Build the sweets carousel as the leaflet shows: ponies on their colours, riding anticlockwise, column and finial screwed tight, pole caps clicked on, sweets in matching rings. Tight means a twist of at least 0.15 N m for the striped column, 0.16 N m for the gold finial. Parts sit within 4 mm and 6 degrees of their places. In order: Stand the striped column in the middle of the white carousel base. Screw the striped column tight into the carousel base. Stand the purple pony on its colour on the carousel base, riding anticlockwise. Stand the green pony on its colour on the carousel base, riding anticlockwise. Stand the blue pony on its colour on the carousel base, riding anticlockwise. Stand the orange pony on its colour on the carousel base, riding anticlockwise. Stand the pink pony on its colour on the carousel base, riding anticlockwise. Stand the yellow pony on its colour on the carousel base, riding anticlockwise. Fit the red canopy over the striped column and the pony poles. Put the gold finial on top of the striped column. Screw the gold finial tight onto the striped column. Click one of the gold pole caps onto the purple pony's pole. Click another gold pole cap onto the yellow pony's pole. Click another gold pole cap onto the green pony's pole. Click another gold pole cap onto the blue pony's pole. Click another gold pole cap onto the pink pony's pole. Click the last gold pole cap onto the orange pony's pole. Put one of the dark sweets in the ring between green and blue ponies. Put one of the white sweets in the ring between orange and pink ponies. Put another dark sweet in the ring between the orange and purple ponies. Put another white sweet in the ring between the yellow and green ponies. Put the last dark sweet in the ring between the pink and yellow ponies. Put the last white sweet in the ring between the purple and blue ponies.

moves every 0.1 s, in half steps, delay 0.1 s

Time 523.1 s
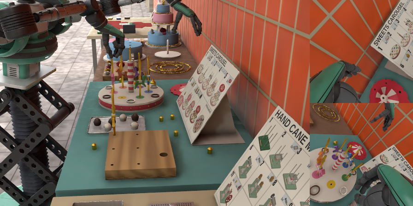C522 R459591607500600500580500560004t515537625i524556625m507556625r490540566l478539559e399544517 L536579673500600500408500539096t515512623i521394624m504394625r487393622l472396602e443555724

R520506386500464500500
R520508386498464500500
R522504386498464500500
R520504384498464500500
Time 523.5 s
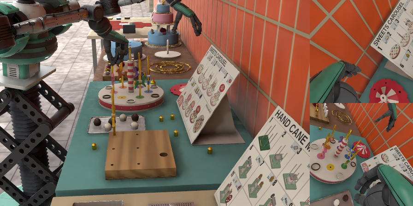C522 R463592584500600500564500577004t515537625i524556625m507556625r490540566l478539559e386551509 L536579673500600500408500539096t515512623i521394624m504394625r487393622l472396602e443555724

R520504386500464500500
R520504386500464500500e496506498
R522506386500464500500
R522504388498466500500
